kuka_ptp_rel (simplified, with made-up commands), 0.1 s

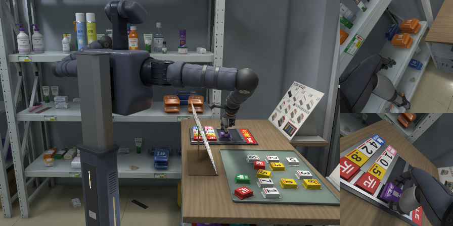R joints 85 77 -114 110 74 -26 5, 475 -324 58, 0 0 -100, 83 56 0, 38, tips 15 19 124, 24 72 125, 6 73 125, -10 43 56, -22 42 51. L joints 25 81 8 139 81 -94 47, 384 325 329, 0 0 -100, -100 0 0, 96, tips 15 12 123, 21 -106 124, 4 -106 125, -12 -107 122, -28 -104 102. Torso joints 730. Base. Camera -928 -968 571, 79 56 -26, 58 -81 0

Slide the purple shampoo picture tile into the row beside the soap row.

R: PTP_REL {A1 -0.05, A2 0.00, A3 -0.09, A4 -0.45, A5 2.04, A6 0.35, A7 -1.71}
R: GRIP(23.2)
L: PTP_REL {A1 0.06, A2 0.04, A3 -0.05, A4 0.03, A5 0.03, A6 0.01, A7 0.05}
